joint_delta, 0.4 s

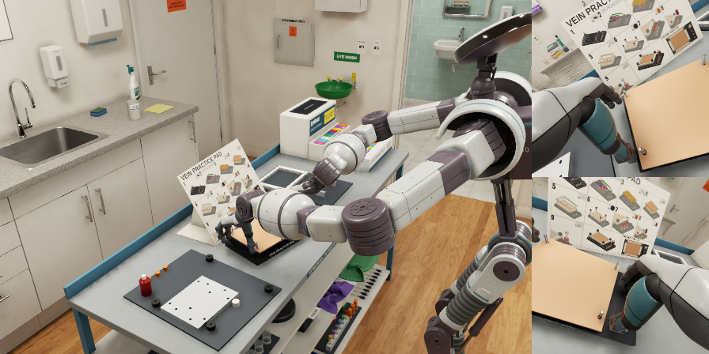R joints 85 7 -93 96 -147 92 -66, 640 227 63, 5 17 -98, 94 -34 -2, 71, tips 21 12 154, 29 103 154, 6 104 155. L joints 72 70 -71 90 76 -40 15, 728 484 64, -2 -10 -100, -99 14 0, 105, tips 22 5 153, 34 -120 154, 9 -121 154. Torso joints 531. Base. Camera -117 1633 1023, 48 -76 -44, -85 -52 -3

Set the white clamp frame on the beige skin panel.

R519550514509518466438469t500516500i500482500m500482500 L533495509546451444574476t500487500i500514500m500513500 B500500500
